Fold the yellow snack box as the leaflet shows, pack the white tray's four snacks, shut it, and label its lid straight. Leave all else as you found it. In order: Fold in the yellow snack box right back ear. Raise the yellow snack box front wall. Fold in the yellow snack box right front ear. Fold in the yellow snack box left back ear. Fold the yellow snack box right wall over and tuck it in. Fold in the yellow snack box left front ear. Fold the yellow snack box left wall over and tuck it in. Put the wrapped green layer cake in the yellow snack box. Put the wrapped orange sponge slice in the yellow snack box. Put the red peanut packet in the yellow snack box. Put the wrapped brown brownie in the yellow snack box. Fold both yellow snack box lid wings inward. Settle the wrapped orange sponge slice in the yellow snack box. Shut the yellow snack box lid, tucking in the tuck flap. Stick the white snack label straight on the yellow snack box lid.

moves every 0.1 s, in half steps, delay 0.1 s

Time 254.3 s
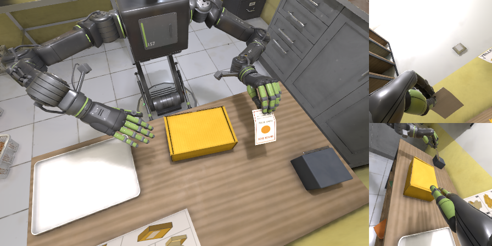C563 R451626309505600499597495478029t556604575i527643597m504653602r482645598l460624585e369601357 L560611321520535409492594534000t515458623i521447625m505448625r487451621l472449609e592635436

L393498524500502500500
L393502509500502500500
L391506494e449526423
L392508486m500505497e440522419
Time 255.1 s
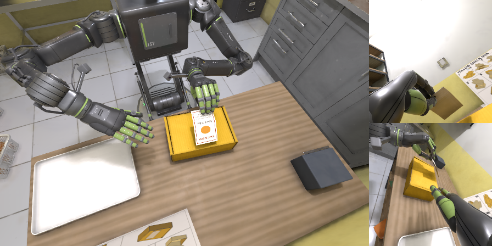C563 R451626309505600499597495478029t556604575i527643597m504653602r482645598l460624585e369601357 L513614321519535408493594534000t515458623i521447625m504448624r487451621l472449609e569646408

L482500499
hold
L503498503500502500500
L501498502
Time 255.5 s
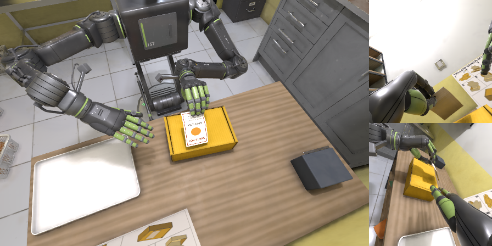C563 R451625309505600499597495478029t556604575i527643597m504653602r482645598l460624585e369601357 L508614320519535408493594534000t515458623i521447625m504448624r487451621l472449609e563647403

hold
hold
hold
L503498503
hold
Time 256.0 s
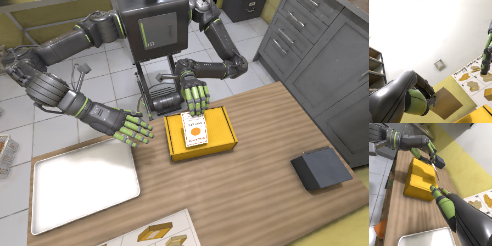C563 R451626309505600499597495478029t556604575i527643597m504653602r482645598l460624585e369601357 L508614320519535408493594534000t515458623i521447625m504448624r487451621l472449609e563647403

L503498503
Lt499494498
hold
hold
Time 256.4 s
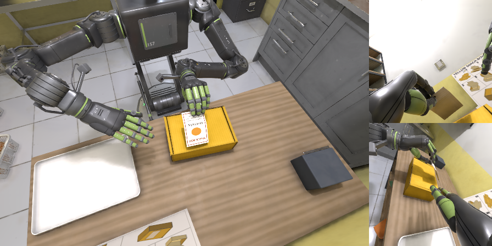C563 R451626309505600499597495478029t556604575i527643597m504653602r482645598l460624585e369601357 L508614320519535408493594534000t515458623i521447625m504448624r487451621l472449609e564647404

R525500499499498502500 L500504506499500496500
R551502498501496504500 L499510510501502490500
R561504497501494504500 L501514511503504488500
R559504496501494504500 L501514513503504488500
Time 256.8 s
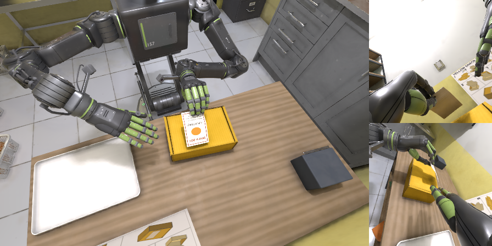C563 R458626308503600500598497480029t556604575i527643597m504653602r482645598l460624585e376601352 L508616321520534408498594534000t515459623i521447625m504448624r487451621l472449609e565647405

R557504495501494504500 L499516512
R557504495499496504500 L497518512
R557504497499496504500 L499520512
R558506502499496504500 L498520514
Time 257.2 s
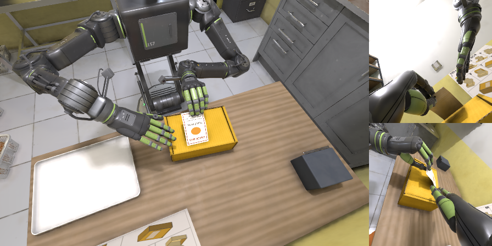C563 R470628307500600500599500484029t556604575i527643597m504653602r482645598l460624585e387600347 L507620323520534408502594535000t515459623i521447625m504448624r487451621l472449609e566649407

R556512508499496502500e544494485 L498520514
R553518513e534498489 L499520512
R549522518e527504491 L499520510
R543526523 L500520508
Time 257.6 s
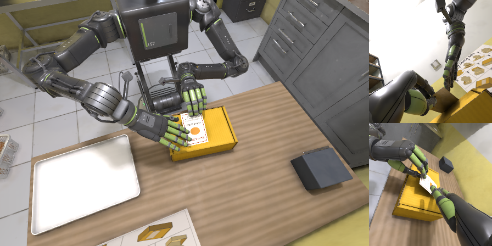C563 R481631308498600500599502486029t556604575i527643597m504653602r482645598l460624585e394599344 L507625325520534408502594535000t515459623i521447625m504448624r487451621l472449609e566652409

R527526516 L500512506
R509526507
R499526502500500500500 L499498502
R498528501
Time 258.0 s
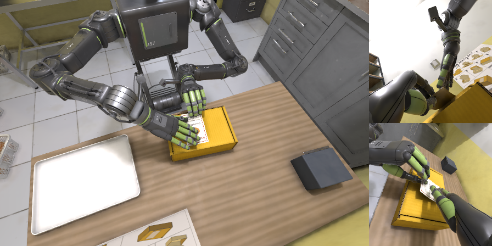C563 R487637310498600500599502486029t556604575i527643597m504653602r482645598l460624585e397601343 L507628326520534408502594535000t515459623i521447625m504448624r487451621l472449609e566653411

R499528502
R499526502m500499500
R501522502i500501499m499497503
hold
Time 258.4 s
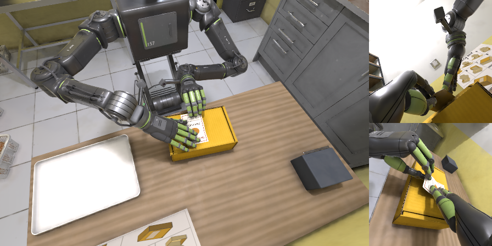C563 R487641310501600499599499486032t556604575i527644596m505657598r482646597l460624585e395604343 L507628326520534408502594535000t515459624i521447625m504448624r487451621l472449609e566653411

Ri500500499m499495507
hold
Rm499494508 Lt500495498i500503499m500503498
Ri500498502 Lt500498500i500501500m500501500
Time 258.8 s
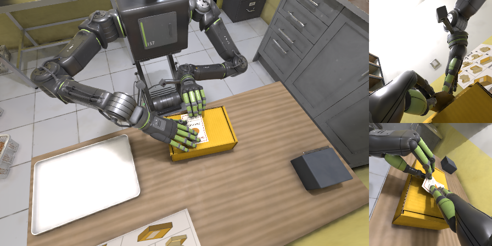C563 R487642310502600499599497486032t556604575i527645595m505657597r482646597l460624585e395605344 L507628326520534408502594535000t515459623i521447625m504448624r487451621l472449609e566653411

Ri500498503m499492509 Lt500501500i500499500m500499500r500499500l500499500
Ri500499501m499492509r500498501 Lt500503500i500497500m500497500r500496500l500496500
Ri500499502m499491510 Lt500505500i500495500m500495500r500494500l499495500
Ri500499502r500499500 Lt500517500i500486500m500484500r500481500l500483500
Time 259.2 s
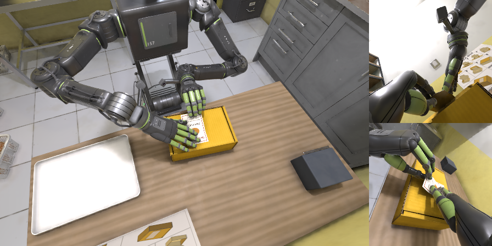C563 R487642310503600499599497486031t556604575i527644596m505656598r482645597l460624585e395605344 L507628326520534408502594535000t515461624i521446625m504447624r487450621l473448609e566653411

Rm499491510r500498501 Lt500519500i500487501m500486501l500486500
Rm499490511 Lt500518499m500489500l500489500
Ri500500499r500499501 Lt500511499i500496500r500495500l500493500
Ri499500500m499489512 Lt500508500
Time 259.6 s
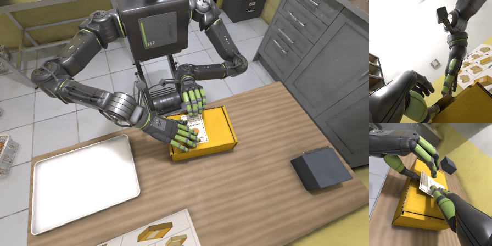C563 R487642310503600499599497486031t556604575i527644597m505656599r482644597l460624585e395605344 L507627326520534408502594535032t515478623i521431626m504431625r487431621l472432609e566653411

Ri500500499 Lm500499501
Ri500499501m498488513r500499502
L501504504
Rm498487513 L499506512t500505501
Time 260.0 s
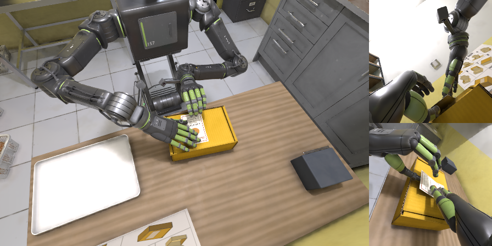C563 R487642310503600499599497486031t556604575i527643597m505656599r482644597l460624585e395605343 L507627326520534408502594535034t515479623i521430625m504430625r487430621l472428609e566653411

Rr500499502 L496506522e505502504
Rm498487513 L494506529
Rm498487513r500500501 L496504530t499506501
Rm499486514r500501499 L498498529
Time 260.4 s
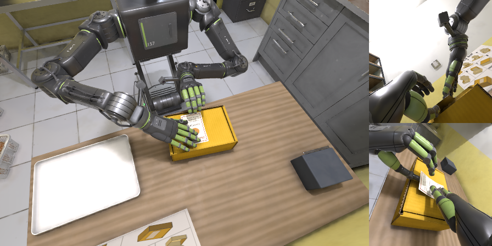C563 R487642310503600499599497486030t556604575i527643597m504655600r482644599l460624585e395605344 L506627329520534408502594535034t515479624i521430625m504430626r487430621l472428609e567653411

L502490530t500503501
L516466532
Rm498485514r500501499 L527444530t499499500e527472501
Rr500500499 L520458518t500495500
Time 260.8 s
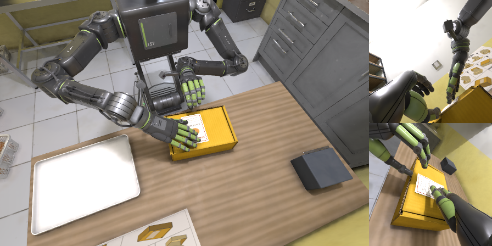C563 R487642310503600499599497486030t556604575i527643597m505655600r482645598l460624585e395605343 L507624336520534408502594535037t515482625i521430625m504430626r487430621l472428609e568653413

Rm498485515
hold
hold
Rm499485515
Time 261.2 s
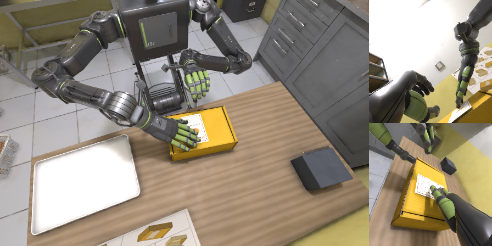C563 R488642310503600499599497486030t556604575i527643597m504654601r482645597l460624585e395605344 L510619338520534408502594535032t515477625i521430625m504430626r487430621l472428609e571650413

Rr500500501
Rm499485514 L501500498
Rm499486513
L501500498
Rm499484514
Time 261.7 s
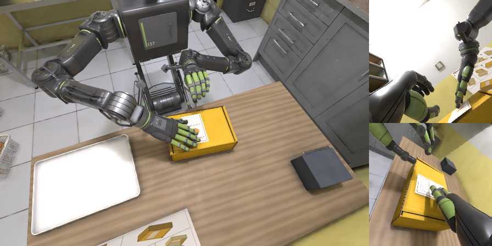C563 R488641310503600499599497486030t556604575i527643597m504654601r482645598l460624585e395605344 L510619338520534408502594535032t515477625i521430625m504430626r487430621l472428609e571650413

L500498500
hold
R495506503m499484515 L522494502508502502500t500511499i500488500m500489499r500488500l501488500
R496486505m499483515e518476497 L561486505522506504500t500520499i500479500m500479499r500484501l500481499
R498466506e519468497 L590480507529510506500m500482500r500484501l501484499
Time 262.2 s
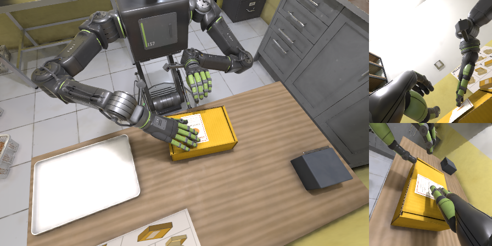C563 R488641310503600499599497486029t556604575i527643597m504652603r482645598l460624585e395605343 L513619337518539410502592540043t515482625i521424625m504424625r487424621l472421610e572649414

R500456506m499488511e517470499 L595478510531510507500t500511500m500489500r500489500
R506470510498500499500m500493506 L594478512531510507500m500497500l500498499
R513500512494498484500m500507495 L593480510531510507500l500498499
R518526511493498473500m501513489 L593482510533510509500e549420591
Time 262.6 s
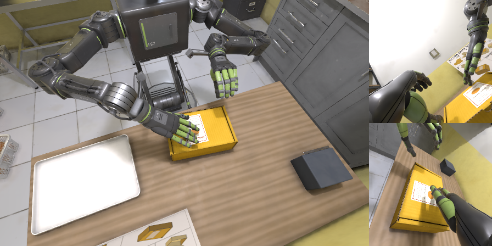C563 R489635312505600498599495487022t556604575i527643597m503639615r482645598l460624585e395602344 L536615339509562422502578562073t515497624i521410625m504409625r487409622l473411609e592630434

R520534510492500469500m501513488 L592480507533512509500
R521534512492500469500m501508492 L593480508533512507500
R521534512492498469500m500504496 L591482509533510507500
R516536509494498476500m500502498 L570484509525508507500
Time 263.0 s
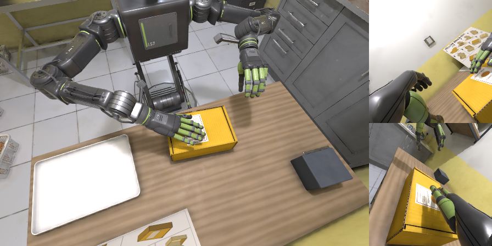C563 R495643314528596492595471489029t556604575i527643597m504653603r482645598l460624585e389612346 L557611341500579439504561579073t515497624i521410625m504409625r487409622l473411609e598616449

R505538504497500489500 L529492506
R499538502
R498538501
Rm500500499r500500499 L498498501
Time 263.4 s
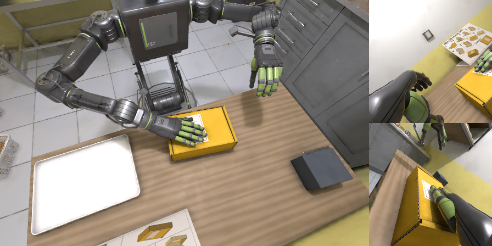C563 R496650314534593490593465489031t556604575i527645595m504656599r482646596l460624585e387617346 L561610342497582443505557582073t515497624i521410625m504409625r487409622l473411609e599614451

R497494503m500499501r500499500
R498470501m500497504r500498502e503476497
R499454502m501497504
R497460510498500499500m500498502
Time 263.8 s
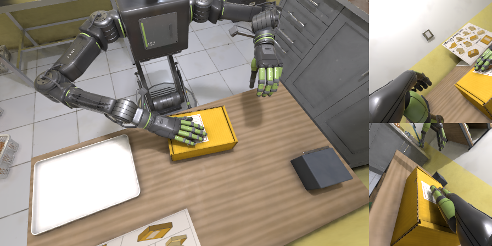C563 R496645314533594491593466489030t556604575i527643597m504654602r482645597l460624585e387614346 L561610341497582443504557582073t515497624i521410625m504409625r487409622l473411609e599614451

R493486525496498499500
R490504535495498496500 L498498501
R491510539495500496500m500501499
R492516529497500497500
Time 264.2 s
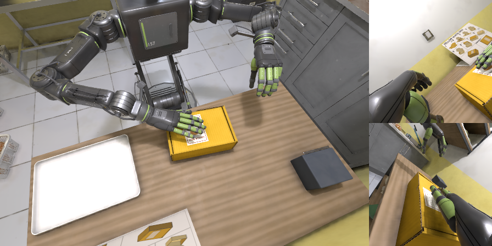C563 R495645320535593487593464491029t556604575i527643597m504653602r482645597l460624585e383614348 L561610341497582443505557582073t515497624i521410625m504409625r487409622l473411609e599614451

R496528513
R499538504
R500540500
R498520501
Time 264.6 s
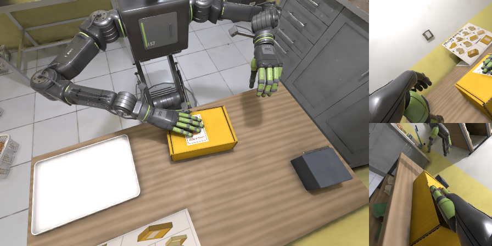C563 R495650322537592487592462491030t556604574i527644596m504654601r482645597l460624585e382617349 L561610341497582443505557582073t515497624i521410625m504409625r487409622l473411609e598614450

R498496501m500498502
R498472501e505478495
R500456500m500498503e501470496
R493456510503500505500m500500501
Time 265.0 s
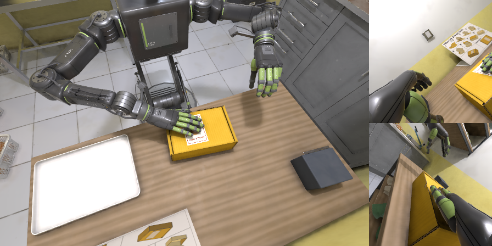C563 R495648322536592487592462491029t555604575i527643597m504653602r482645597l460624585e382616349 L561611341497582443505557582073t515497624i521410625m504409625r487409622l473411609e598614450

R486472527507502510500
R479484538512502516500
R478488540514502518500m500501498
R483500531511502513500m500502497
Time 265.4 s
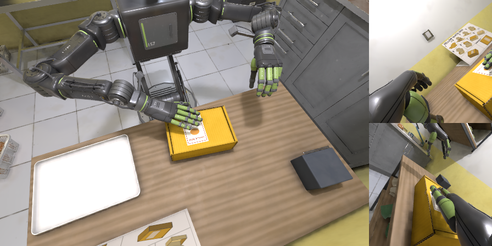C563 R491643328528596493595471488029t555604575i527643597m504653602r482645597l460624585e381611349 L561610341497582443505557582073t515497624i521410625m504409625r487409622l473411609e598614450

R492522514m500501499
R497536503m500499501
R498538501
R499518502m500501499
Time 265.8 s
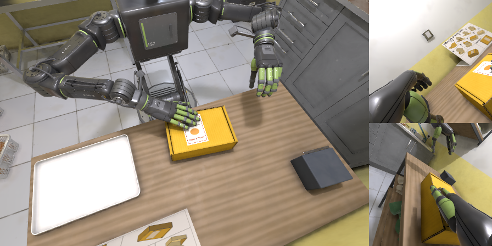C563 R490648331525597496596475486031t555604575i527644596m504656599r482646596l460624585e381612349 L561610341497582443505557582073t515497624i521410625m504409625r487409622l473411609e598614450

R498490501i500500501m500498503
R499468502m500496505
R499452502i500499501r501499502
R499458502i500501499m500499501
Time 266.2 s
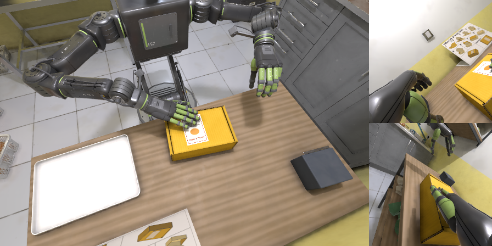C563 R490644331524597496596475486030t555604575i527644597m504653602r482645597l460624585e381611349 L561611341497582443505557582073t515497624i521410625m504409625r487409622l473411609e598614450

Ri500501499
Ri500499500
Ri500499501
hold
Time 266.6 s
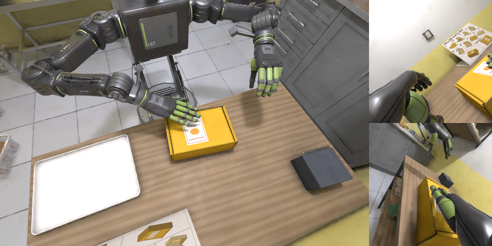C563 R490641331524597496596476486029t555604575i527643597m504653603r483645598l460624585e381609349 L561611341497582443505557582073t515497624i521410625m504409625r487409622l473411609e598614450

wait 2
R498498501 L495496503
R496498501 L495496505
L497496503
hold
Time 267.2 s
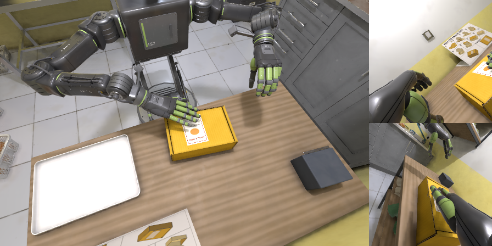C563 R490641331524597496596476486030t555604575i527644597m504653603r483645598l460624585e381609349 L560610342497582443505557582073t515497624i521410625m504409625r487409622l473411609e598614450

hold
R469472500
R436448499e451480528
R411450498e430484543
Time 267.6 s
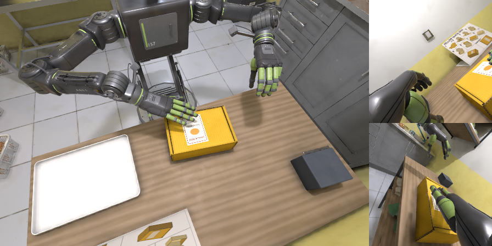C563 R485637330524597496596476486030t555604575i527644597m504653603r483645598l460624585e379608350 L561610342497582443504557582073t515497624i521410625m504409625r487409622l473411609e598614450

R397464496e428498550
R391474496e427500558
R393474497
R393474497
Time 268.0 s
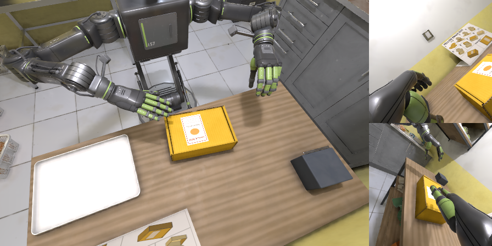C563 R463629330524597496596475486030t555604575i527644597m504653603r483645598l460624585e363606361 L560610342497582443505557582073t515497624i521410625m504409625r487409622l473411609e598614450

R399476496
R438486497
R480494498
hold
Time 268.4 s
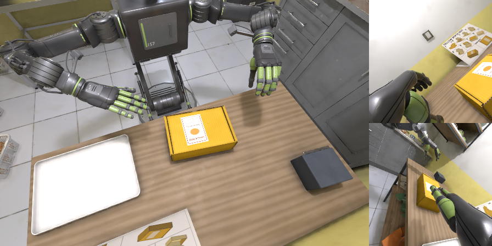C563 R446625329524597496596476486030t555604575i527644597m504653603r483645598l460624585e353607373 L560610342498582443505557582073t515497624i521410625m504409625r487409622l473411609e598614450

hold
hold
hold
hold
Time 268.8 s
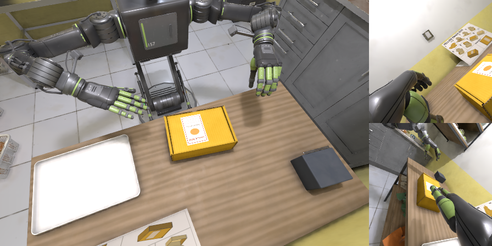C563 R446625329524597496596476486030t555604575i527644597m504653603r483645598l460624585e353607373 L560610342497582443505557582073t515497624i521410625m504409625r487409622l473411609e598614450

hold
hold
hold
hold
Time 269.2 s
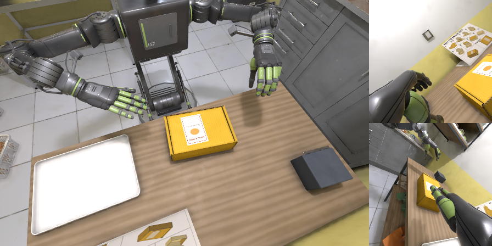C563 R446625329524597496596476486030t555604575i527644597m504653603r483645598l460624585e353607372 L560610342498582443505557582073t515497624i521410625m504409625r487409622l473411609e598614450

hold
hold
hold
hold
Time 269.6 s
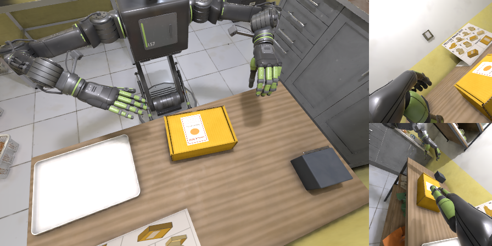C563 R446625329524597496596476486030t555604575i527644597m504653603r483645598l460624585e353607372 L560610342498582443505557582073t515497624i521410625m504409625r487409622l473411609e598614450

done
